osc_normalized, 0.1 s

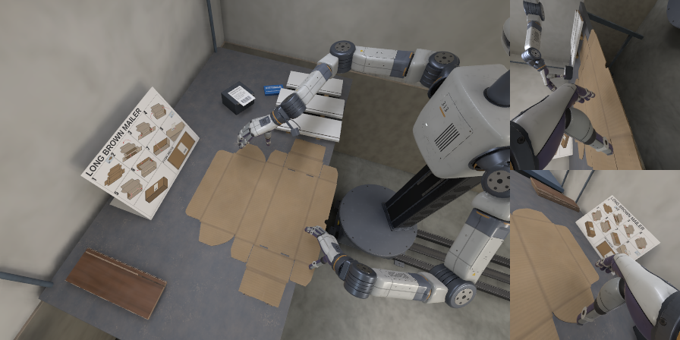R 728 -139 108, 24 4 -97, 96 16 24, 96, tips 15 -12 123, 21 106 124, 4 107 125, -13 107 122, -28 104 102. L 565 281 49, 56 -16 -82, 21 98 -4, 96, tips 15 12 123, 21 -104 125, 4 -106 125, -13 -107 122, -28 -104 102. Base. Camera 779 490 982, -4 -50 -86, -100 9 0

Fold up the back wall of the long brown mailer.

[0.000, 0.000, 0.000, 0.000, 0.000, 0.000, -1.00, 0.000, 0.000, 0.000, 0.000, 0.000, 0.000, 0.000, 0.000, 0.000, 0.000, 0.000, 0.000, 0.000, 0.000, 0.000, -0.045, -0.030, -0.029, 0.033, 0.026, -0.093, -1.00, 0.000, 0.000, 0.000, 0.000, 0.000, 0.000, 0.000, 0.000, 0.000, 0.000, 0.000, 0.000, 0.000, 0.000, 0.000, 0.000, 0.000, 0.000]
